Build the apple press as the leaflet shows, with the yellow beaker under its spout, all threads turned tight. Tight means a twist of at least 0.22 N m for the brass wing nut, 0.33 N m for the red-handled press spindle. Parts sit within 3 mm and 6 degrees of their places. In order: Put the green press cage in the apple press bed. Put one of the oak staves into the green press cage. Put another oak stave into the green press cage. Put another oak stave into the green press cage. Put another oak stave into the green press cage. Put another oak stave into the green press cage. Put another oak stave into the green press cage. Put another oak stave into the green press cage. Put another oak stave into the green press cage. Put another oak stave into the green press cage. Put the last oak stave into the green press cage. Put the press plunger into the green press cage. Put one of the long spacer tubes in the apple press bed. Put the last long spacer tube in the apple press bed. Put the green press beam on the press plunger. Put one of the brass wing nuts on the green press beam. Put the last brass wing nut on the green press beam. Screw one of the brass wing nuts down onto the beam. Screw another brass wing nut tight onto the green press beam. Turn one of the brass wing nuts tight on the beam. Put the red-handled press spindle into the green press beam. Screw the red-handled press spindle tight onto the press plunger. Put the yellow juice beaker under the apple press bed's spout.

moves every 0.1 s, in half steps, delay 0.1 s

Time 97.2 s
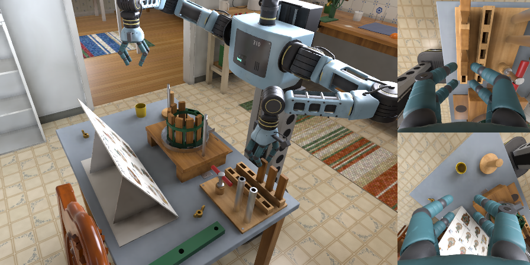C536 R438614520500600500600500496036t519474631i519526631m481526631r481474631e466572590 L555658427500600500417500444022t519519631i519481631m481481631r481519631e631597421

hold
L501498503
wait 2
Lt500496500i500504500m500505500r500495500
hold
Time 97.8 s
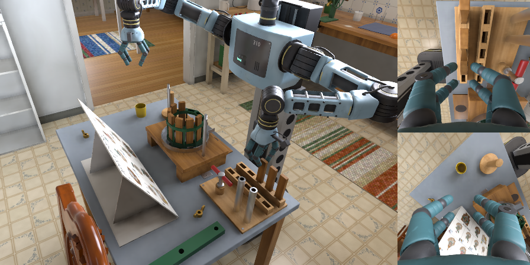C536 R438614520500600500600500496036t519474631i519526631m481526631r481474631e466572590 L554658427500600500417500444022t519519631i519481631m481482631r481519631e631597421

Lt500496500m500505500
Lt500496500i500504500m500505500r500495500
Lt500496500i500504500m500505500r500495500
Lt500496500i500504500
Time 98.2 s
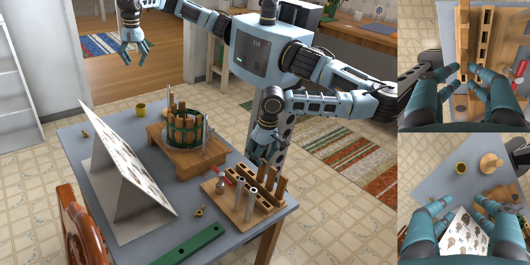C536 R438614520500600500600500496036t519474631i519526631m481526631r481474631e466572590 L554658427500600500417500444012t519514631i519486631m481487631r481513631e631597421

Lt500498500i500502500m500501500r500499500
Lt500493497i500512495m500512495r500489495
Lt500486493i500523488m500522488r500478488
Lt500484492i500526486m500524486r500476486
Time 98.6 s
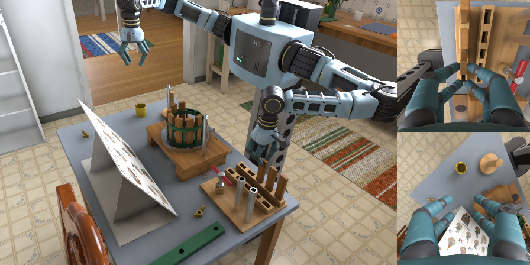C536 R438614520500600500600500496036t519474631i519526631m481526631r481474631e466572590 L554658427500600500417500444008t519512631i519488631m481494630r481507629e631597421

L502476501t500486493i500523488m500518489r500482489
L502436501m500518489r500482490
L484402517500506500500m500518490
L455388547500518500500
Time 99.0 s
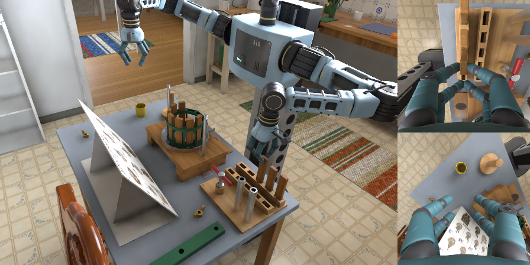C536 R438614520500600500600500496036t519474631i519526631m481526631r481474631e466572590 L554653427500600500417500444006t519511630i519489630m481495629r481506629e631597421

L425388574501528498500e394422456
L406392593501536498500
L400396601501538498500
L398396605501538498500
